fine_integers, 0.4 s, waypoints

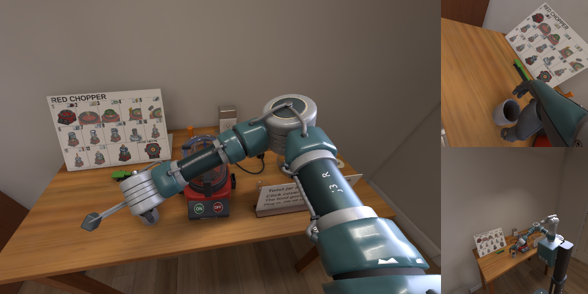R 436 178 65, 0 1 -100, 86 51 0, 77, tips 15 1 124, 23 93 125, 6 92 125, -10 40 66, -21 40 59. Base. Camera 137 -13 558, 74 -11 -67, -15 -99 0
43648,17781,6550,-15537,-27296,-86,7662,1451,71,12393,2345,9251,12499,635,9214,12499,-975,3988,6628,-2108,3951,5918,0,0,0

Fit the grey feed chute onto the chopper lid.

43570,17852,4677,-15513,-27255,-86,7683,1459,63,12391,2339,9234,12501,639,9196,12498,-980,3979,6623,-2083,3954,5927,5,-13,0
